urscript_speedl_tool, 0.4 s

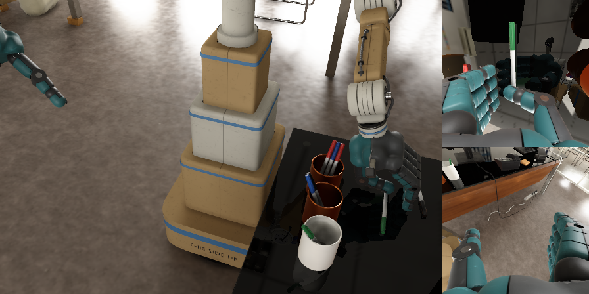R -449 497 675, 33 64 -70, -85 -13 -52, 156, tips 0 -96 181, 43 93 184, 14 93 184, -14 93 184, -43 93 184. L 401 730 641, 34 93 -15, -87 37 33, 16, tips 0 -11 165, 43 -53 184, 14 -53 184, -14 -53 184, -43 -53 184. Camera 744, 0 68 74, 100 0 0

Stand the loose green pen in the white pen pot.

speedl(in_tool([0.000, -0.001, -0.001, 0.00, 0.00, 0.00]), a=5) # right
rq_move(0) # right
set_thumb([0.000, 0.000, 0.000]) # right
set_index([0.000, 0.000, 0.000]) # right
set_middle([0.000, 0.000, 0.000]) # right
set_ring([0.000, 0.000, 0.000]) # right
set_little([0.000, 0.000, 0.000]) # right
speedl(in_tool([-0.105, -0.001, -0.001, 0.14, 0.00, -0.01]), a=5) # left
rq_move(205) # left
set_thumb([0.000, 0.001, 0.004]) # left
set_index([0.000, 0.000, 0.000]) # left
set_middle([0.000, 0.000, 0.000]) # left
set_ring([0.000, 0.000, 0.000]) # left
set_little([0.000, 0.000, 0.000]) # left
